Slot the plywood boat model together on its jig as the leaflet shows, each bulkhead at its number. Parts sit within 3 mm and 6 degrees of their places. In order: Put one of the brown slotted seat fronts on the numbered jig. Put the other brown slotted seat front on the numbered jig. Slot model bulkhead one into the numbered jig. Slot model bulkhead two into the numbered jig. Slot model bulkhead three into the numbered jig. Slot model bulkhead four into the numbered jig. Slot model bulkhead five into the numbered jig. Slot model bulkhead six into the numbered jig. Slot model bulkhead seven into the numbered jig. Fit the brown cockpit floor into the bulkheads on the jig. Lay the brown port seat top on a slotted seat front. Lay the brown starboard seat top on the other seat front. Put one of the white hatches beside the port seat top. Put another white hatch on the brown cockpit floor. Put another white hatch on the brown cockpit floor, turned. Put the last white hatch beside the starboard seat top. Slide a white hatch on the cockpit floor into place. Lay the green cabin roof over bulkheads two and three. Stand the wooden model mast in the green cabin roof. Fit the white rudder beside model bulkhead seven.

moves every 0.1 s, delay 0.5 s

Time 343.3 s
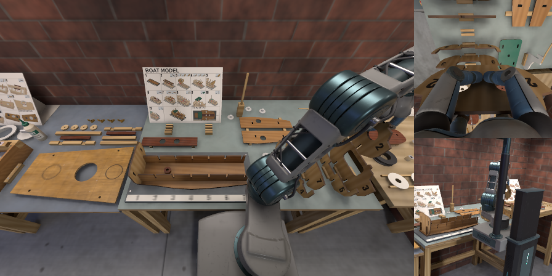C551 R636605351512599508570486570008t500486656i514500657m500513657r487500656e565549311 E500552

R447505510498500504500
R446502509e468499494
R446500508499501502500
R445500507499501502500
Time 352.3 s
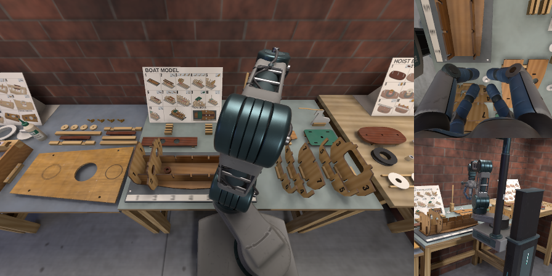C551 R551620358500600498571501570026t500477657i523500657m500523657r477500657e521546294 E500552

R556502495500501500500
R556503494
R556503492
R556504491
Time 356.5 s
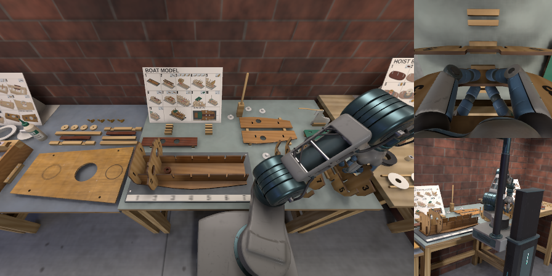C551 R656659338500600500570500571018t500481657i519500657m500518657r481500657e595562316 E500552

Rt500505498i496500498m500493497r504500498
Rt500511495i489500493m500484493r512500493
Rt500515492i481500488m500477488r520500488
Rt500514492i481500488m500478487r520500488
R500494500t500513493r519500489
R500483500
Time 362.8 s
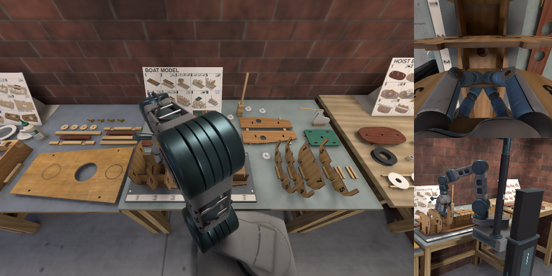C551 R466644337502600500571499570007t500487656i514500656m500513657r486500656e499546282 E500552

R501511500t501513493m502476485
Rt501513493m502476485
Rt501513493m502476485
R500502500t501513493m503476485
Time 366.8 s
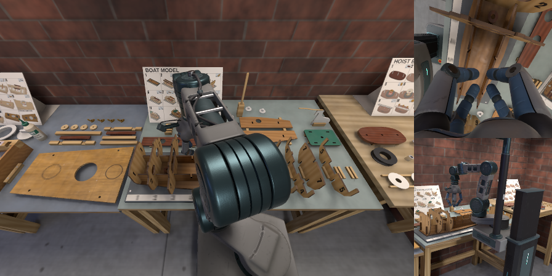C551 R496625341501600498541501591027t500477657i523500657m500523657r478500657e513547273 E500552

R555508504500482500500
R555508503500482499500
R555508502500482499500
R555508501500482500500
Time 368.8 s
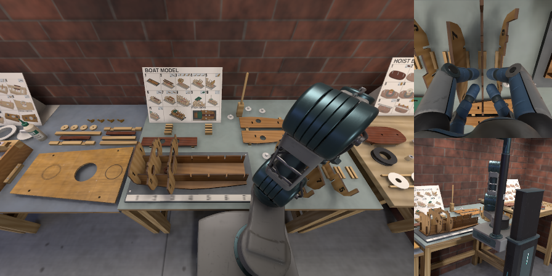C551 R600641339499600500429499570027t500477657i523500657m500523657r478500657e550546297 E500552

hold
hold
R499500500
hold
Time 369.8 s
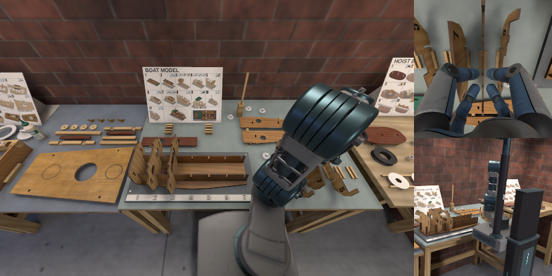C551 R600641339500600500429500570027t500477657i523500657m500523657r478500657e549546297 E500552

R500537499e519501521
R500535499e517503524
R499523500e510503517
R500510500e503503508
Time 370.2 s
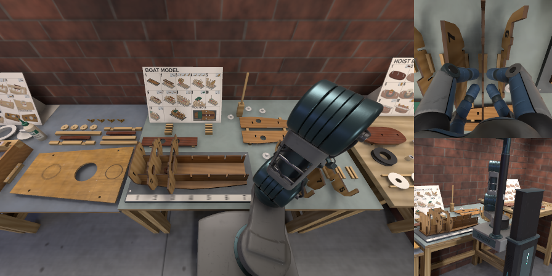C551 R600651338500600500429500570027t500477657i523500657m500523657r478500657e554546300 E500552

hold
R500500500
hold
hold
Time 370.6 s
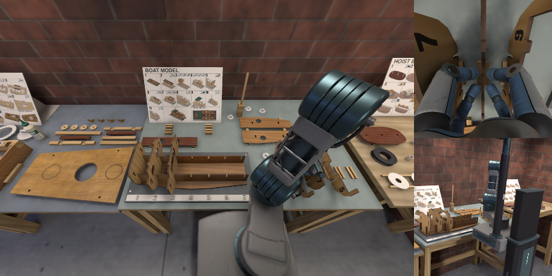C551 R600665338499600500429500570027t500477657i523500657m500523657r478500657e561547309 E500552

Rt500504500i496500500m500495500r504500500
hold
hold
Rt500504500i496500500m500495500r504500500
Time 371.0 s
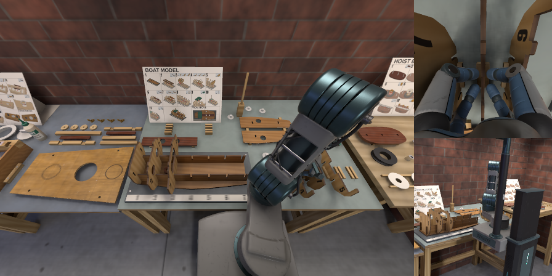C551 R600666338500600500429500570027t500477657i523500657m500523657r478500657e561547309 E500552

Ri496500500m500495500
Rt500504500m500495500r504500500
Rt500504501i496500501m500499500r504500501
Rt500499500i496500500m500501499r499500500
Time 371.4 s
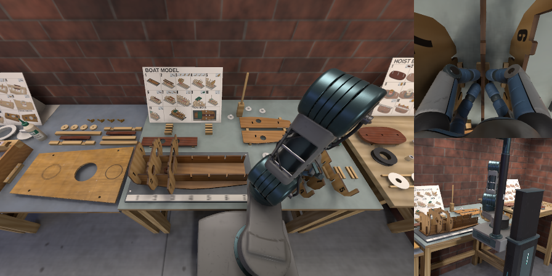C551 R600666338500600500429500570019t500481657i519500657m500518657r481500657e561547309 E500552

Rt500504498i493500497m500491496r506500497
Rt500508494i486500491m500483491r514500491
Rt500513492i481500487m500477487r521500487
R500500500i482500489m500480489r520500489
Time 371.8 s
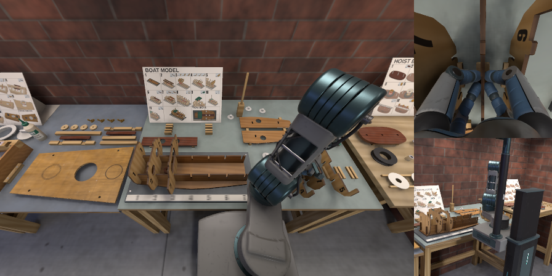C551 R600666338500600500429500570013t500484658i516500658m500515658r484500658e561547309 E500552

R500494500t500511494i483500490m500481489
R500484500
R499475500e479498493
R497471501
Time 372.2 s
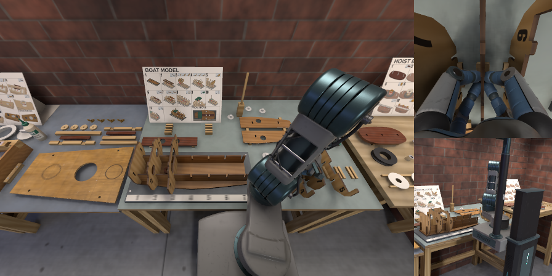C551 R600666338500600500429500570009t500485656i513500656m500513656r485500656e561547309 E500552

R492469503
R489467504500501499500
R483463506501501499500
R476460509502501499500
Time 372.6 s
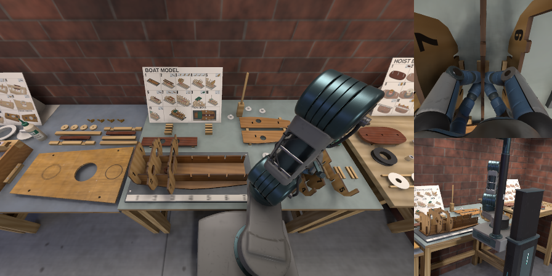C551 R600660338500600500429500570008t500486656i513500656m500513656r485500656e556546307 E500552

R468461511
R461464513501501499500
R455471515
R450481515500500501500
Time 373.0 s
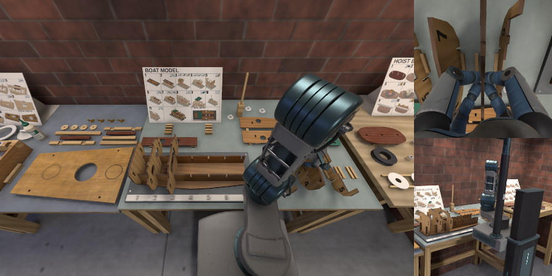C551 R595646340502600501429500571008t500486656i513500656m500513656r485500656e544546301 E500552

R448491515499499502500
R446499514498499502500
R444504512498499502500
R444505510
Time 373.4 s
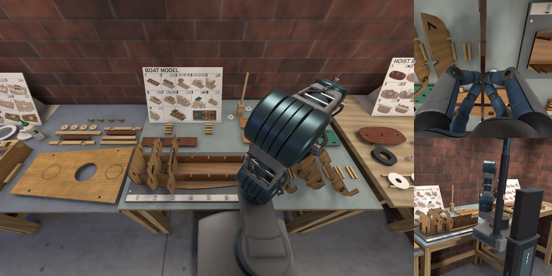C551 R580631345504600503430500572008t500486656i513500656m500513656r485500656e530548292 E500552

R444504507500499502500
R444503504
R444503501500499501500
R444504498m499482490r519500489
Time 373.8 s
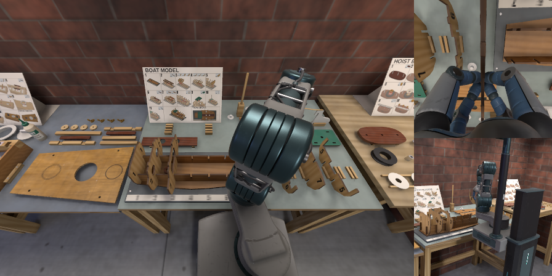C551 R557629350502600501430501571008t500486656i513500656m500513656r485500656e524548287 E500552

R444505494e488499491
R445507490e488499491
R446509486500499501500m499482489e490499490
R448511482m499482489
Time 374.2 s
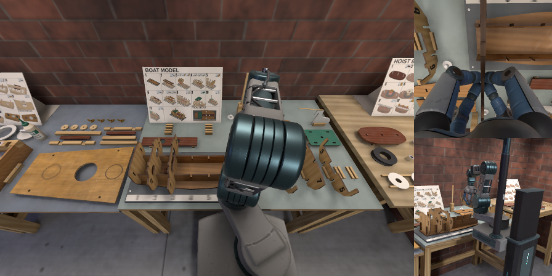C551 R534631352501600501429500570008t500486656i513500656m500513656r485500656e520548283 E500552

R450511480t500510495m499482489r519499488
R451511480m499482490
R458513482m499482490
R467517485499500501500m499482490
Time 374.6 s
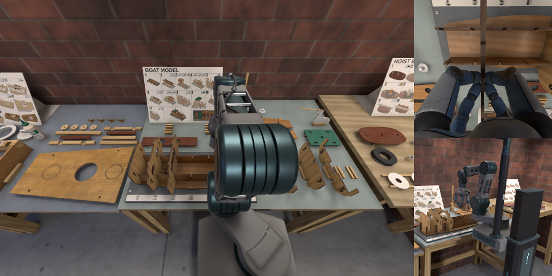C551 R510634348501600501429500570008t500486656i513500656m500513656r485500656e516547279 E500552

R479516490i483499490m498482490r519499489
R491510496i483499490m498482490r519499489
R498504500i483499490m498482490r519499489
Ri483499490m498482490r519499489
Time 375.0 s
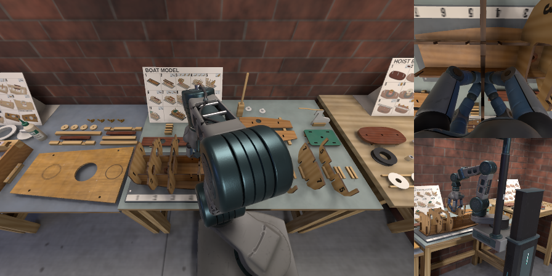C551 R490639340501600501428500570008t500485656i513500656m500513656r486500656e512547277 E500552

Ri483499490m498482490r519499489
Ri483499490m498482490r519499488
Ri483499490m498482490r519499488
R501500500i483499490m498482490r519499488
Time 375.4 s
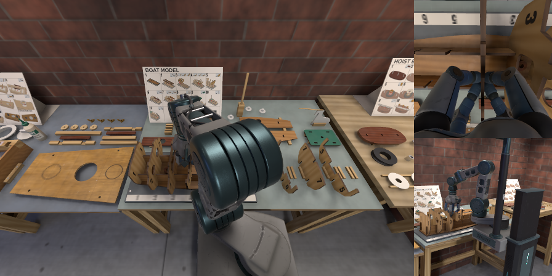C551 R485644337501600500428501570008t500485656i513500656m500513656r486500656e510546278 E500552

R501502499502500501500i483499490m498482490r519499489
R501505498503500502500i483499490m498482490r519499489
R501508498i483499490m498482490r519499489
R501509499i483499490m498482490r520499488
R500512500i483499490m498482490r520499488
R500516500i483499490m498482490r520499488
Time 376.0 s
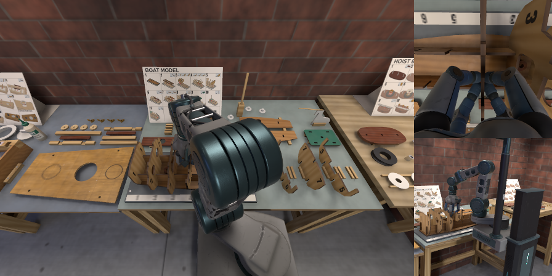C551 R485644337500600500428500570008t500485656i513500656m500513656r486500656e511546278 E500552

R500518500i483499490m498482490r520499488
R501518500i483499490m498482490r520499488e491500510
R501518500i483499490m498482490r520499488e487500509
R500518499i483499490m498482490r520499488e487500510
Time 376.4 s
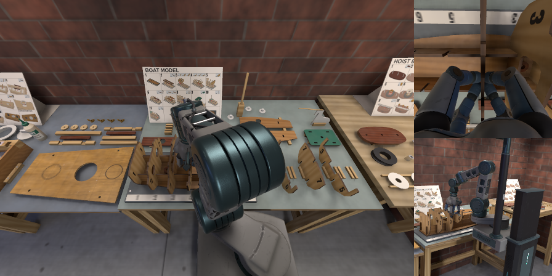C551 R485647337498600503428497570008t500485656i513500656m500513656r486500656e511546278 E500552

R500515499i483499490m498482490r520499488e491501509
R500511500i483499490m498482490r520499488e494501507
R500506499i483499490m498482490r520499488e496501503
Ri483499490m498482490r520499488
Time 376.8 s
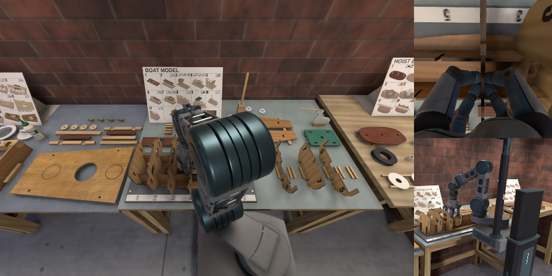C551 R485655337498600502428497570008t500486656i513500656m500513657r486500656e507546283 E500552

Ri483499490m498482490r520499488
Ri483499490m497482490r520499488
Ri483499490m497482490r520499488
Rt500505498i491499496m499491496r510499495
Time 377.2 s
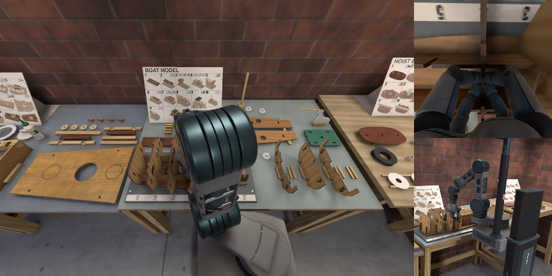C551 R485661337498600502428497570008t500486656i513500656m500513656r486500656e504546286 E500552

Rt500501500i501500500m500499500r501500500
Rt500498500i502500500m500502500r498500500
Rt500496500i504500500m500504500r496500500
Rt500496499m500504499r496500499
Rt500497500i503500500
R501500500
Rt500497501
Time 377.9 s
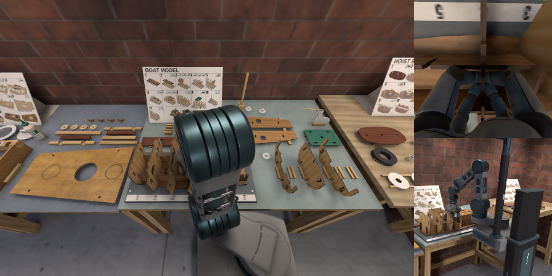C551 R485661337498600503428497570011t500485656i515500657m500514657r484500657e504546286 E500552

R501489500
R500469500t500497500e503499474
R509459503500503500500t500499501i502500500m500503501r499500501
R526465509500508500500t500499501i503500500m500504501r498500501
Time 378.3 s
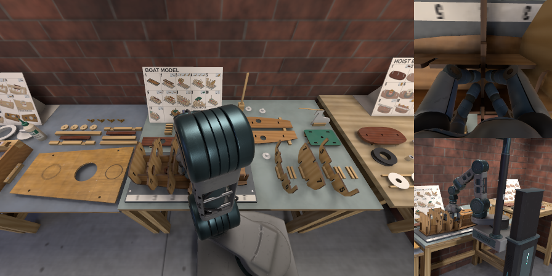C551 R485661337499600502428498570017t500482655i518500656m500518656r481500656e504546286 E500552

R541478516499512500500i503500501
R549489519499514500500t500499501r498500501
R551496518499515500500i502500501
R552500517499516500500m500501500
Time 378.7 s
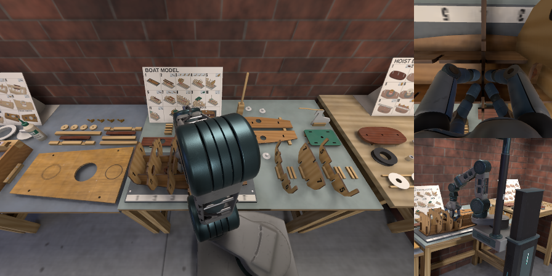C551 R486650337499600502429497570020t500479656i519500656m500518656r480500656e505546279 E500552

R553501516499516499500
R553501514499516499500
R552500513500515499500
R553500513500515500500
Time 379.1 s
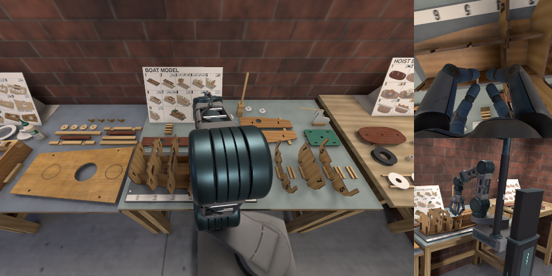C551 R505644344498600502444498583025t500478657i522500657m500522657r478500657e509546279 E500552

R553500511500515500500
R554500510500515499500
R553500509500515499500
R553501508500515500500
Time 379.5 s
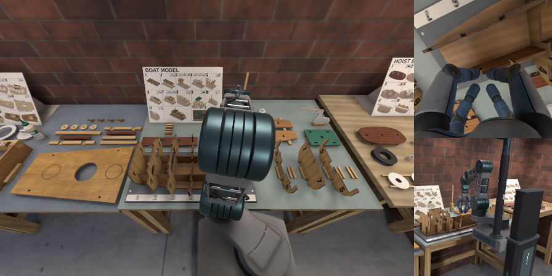C551 R527645350499600501464499593026t500478658i522500657m500522657r478500657e513546288 E500552

R554501507500515500500
R554500506500515499500
R542500504500512499500
R521500502
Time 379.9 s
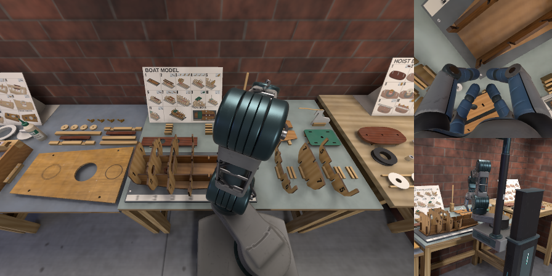C551 R549645355499600501485499599026t500478658i522500657m500523657r478500657e521546298 E500552

hold
hold
hold
B499500500
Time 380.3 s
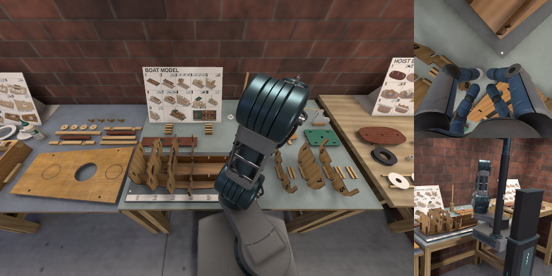C551 R570645357499600500506500600026t500478658i522500657m500523657r478500657e532546306 E500552

B491500500
B477500500
B463500500
R500499497501500500500 B453500500
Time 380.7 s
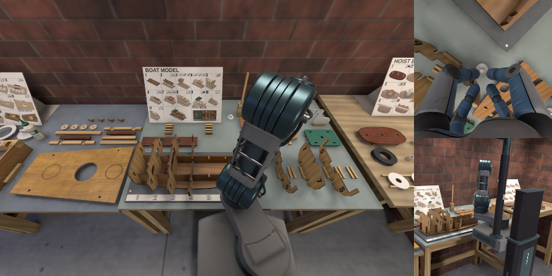C551 R572645358499600501507499600026t500478658i522500657m500523657r478500657e532547307 E500552

B447500500
B448500500
B454500500
B466500499
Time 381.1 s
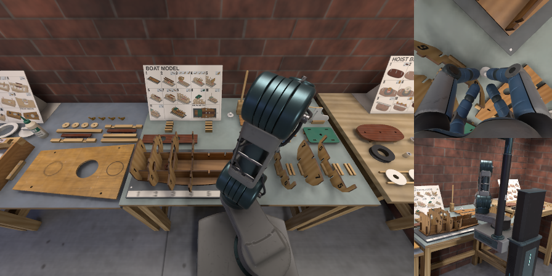C551 R572645358499600500507500600026t500478658i522500657m500523657r478500657e532547307 E500551

B481500499
hold
hold
hold
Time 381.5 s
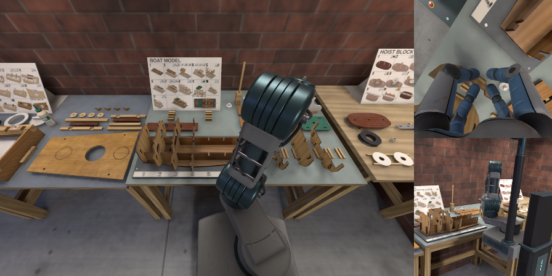C551 R571645358499600501507499600026t500478658i522500657m500523657r478500657e532546307 E500552

hold
R518492505500505500500
R537485510500511500500
R547483512500513500500
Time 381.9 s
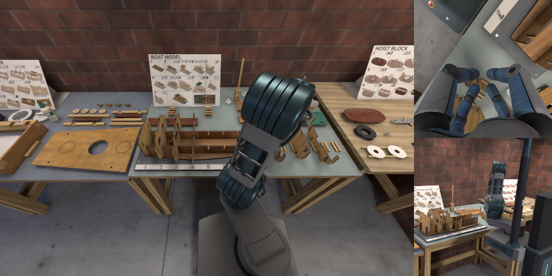C551 R572645357499600501507499600026t500478658i522500657m500523657r478500657e532546306 E500552

R547485512500513500500
R546488512500514500500
R548492511500514500500
R549495511500514500500
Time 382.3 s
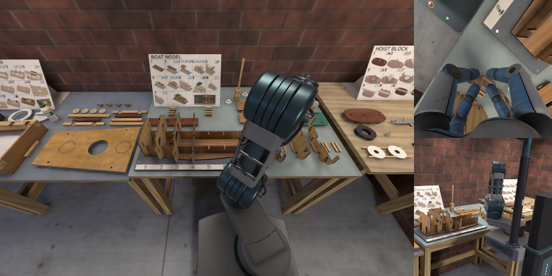C551 R579642359500600501514499599026t500478658i522500657m500523657r478500657e536547309 E500552

R549497511500514500500
R549499511500514500500
R549501511500514500500
R549504510500514499500
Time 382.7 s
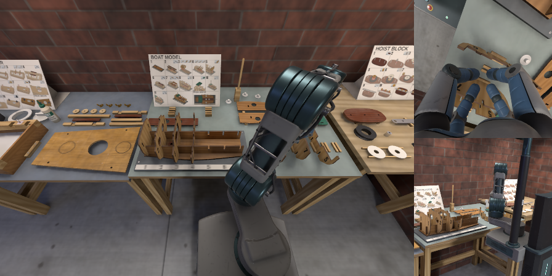C551 R598637365500600501533500594026t500478658i522500657m500523657r478500657e550549316 E500552

R548508510501514499500
R548511510501514499500
R544513509500513499500
R529509506500508499500
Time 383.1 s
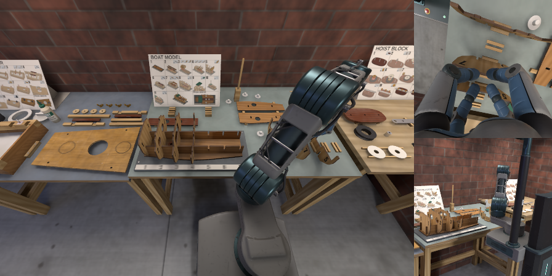C551 R619636369499600500552501586026t500478658i522500657m500523657r478500657e566554324 E500552

R512504503501503500500
R502500501
hold
R500500500500500499500
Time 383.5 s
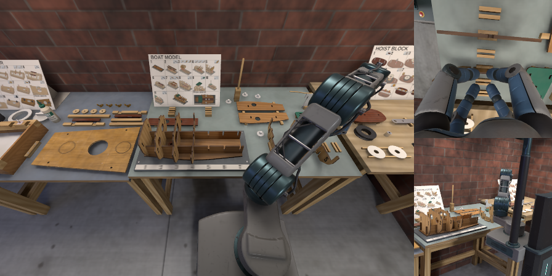C551 R639640373500600499568501573026t500478658i522500657m500523657r478500657e583563330 E500552

hold
hold
hold
R500516500
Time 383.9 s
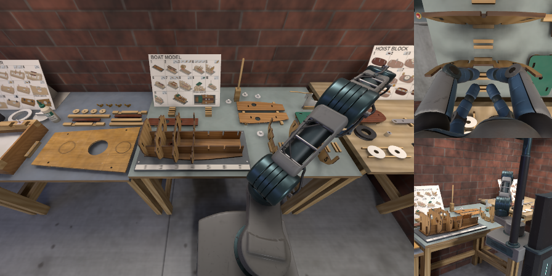C551 R642641374499600500570500572026t500478658i522500657m500523657r478500657e586564330 E500552

R500531500
R500538500
R500537500
R499537500
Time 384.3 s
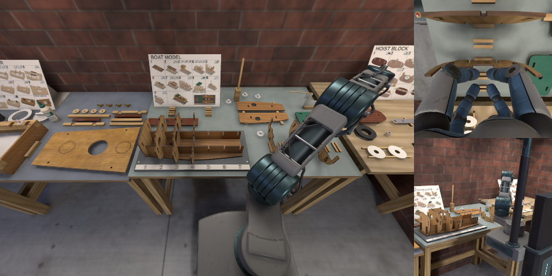C551 R642641374500600500570500572026t500478658i522500657m500523657r478500657e586564330 E500552

R500535500e504513506
R500524500e501510504
R500510500
R500502500
